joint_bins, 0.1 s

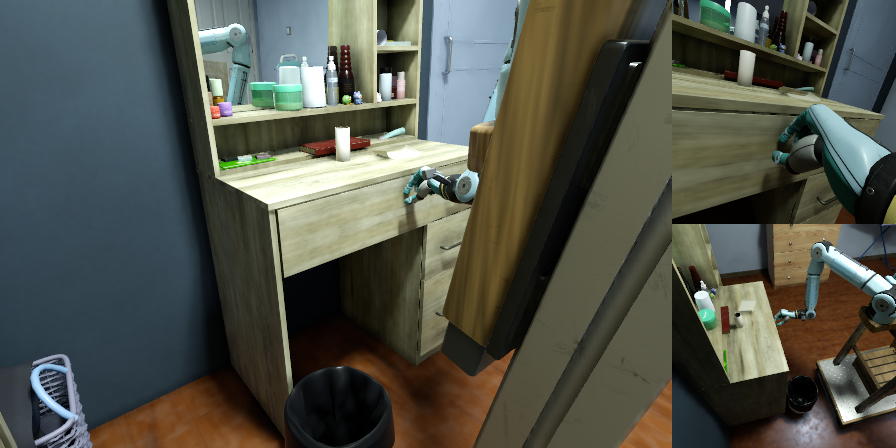R joints 60 74 15 119 -37 -79 7, 723 -353 685, 72 11 -69, 63 -53 57, 6, tips 15 32 125, 15 62 125, 6 44 75, -10 40 66, -22 39 60. Torso joints 582. Camera 49 384 1002, 75 -55 -37, -60 -80 -4

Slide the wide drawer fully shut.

127 128 128 127 129 129 128 43 128 128 128 128 128 128 128 128 128 128 128 128 128 128 128 128
